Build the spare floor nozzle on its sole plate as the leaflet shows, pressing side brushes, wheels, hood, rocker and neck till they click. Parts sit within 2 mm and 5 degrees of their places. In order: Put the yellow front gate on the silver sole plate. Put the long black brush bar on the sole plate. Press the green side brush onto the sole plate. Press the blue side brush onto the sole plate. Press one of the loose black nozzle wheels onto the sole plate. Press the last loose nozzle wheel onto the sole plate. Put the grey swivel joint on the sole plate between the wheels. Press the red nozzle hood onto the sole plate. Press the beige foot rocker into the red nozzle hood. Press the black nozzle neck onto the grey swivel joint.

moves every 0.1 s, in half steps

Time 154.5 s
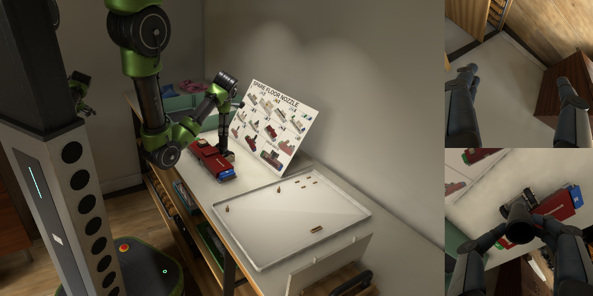C532 R500650530500600498504498400035t500475644i512527646m488526646e448630454 L329668575487588546447533422126t500575645i512426647m488426647e350626478

Rt500521493i500480494m500483495
Rt500523492i500479494m500481494
Rt500524491i500478493
Rt500523492
Ri500479494
R496498501t500512497i500489498m500490498
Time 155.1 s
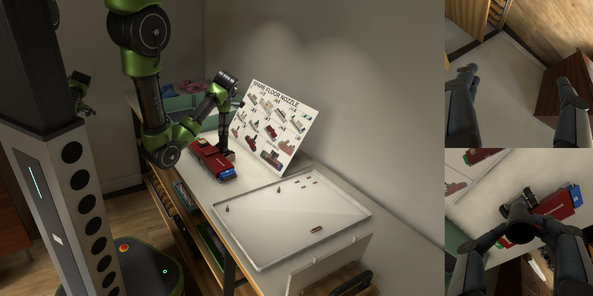C532 R500650530500600498504498400035t500475644i512527646m488526646e448630455 L329668575487588546447533422126t500575645i512426647m488426647e350626478

R496504501t500500499i500499500m500499500
R496506499t500499500i500501500m500501500
R498502498t500498500i500502500m500502500
R498496498t500497500i500504500m500504500
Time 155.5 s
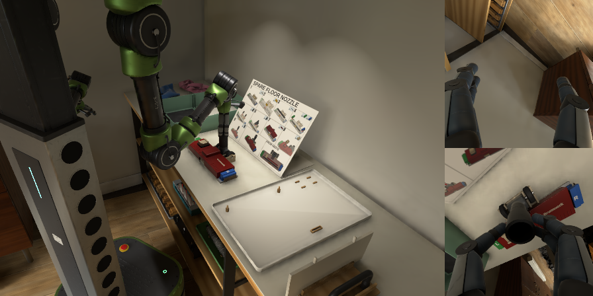C532 R500650530500600498504498400039t500472644i512529647m488528647e448630454 L329668575487588546447533422126t500575645i512426647m488426647e350626478

R498488498t500492500i500508499m500509499
R498474498t500484501i500514500m500514500
R496454499t500487501i500511500
R493438495m500507500
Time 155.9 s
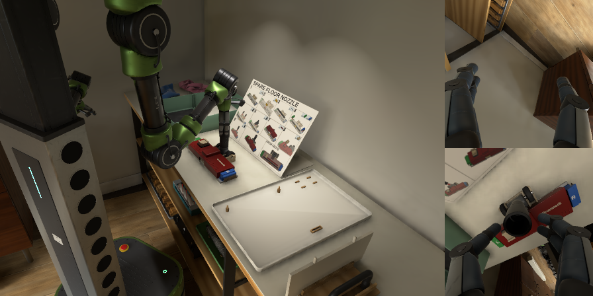C532 R500647530500600498504498400065t500459645i512541647m488540647e449630455 L329668575487588546447533422126t500575645i512426647m488426647e350626478

R488424487i500502500
R479426475
R469436460
R459454445
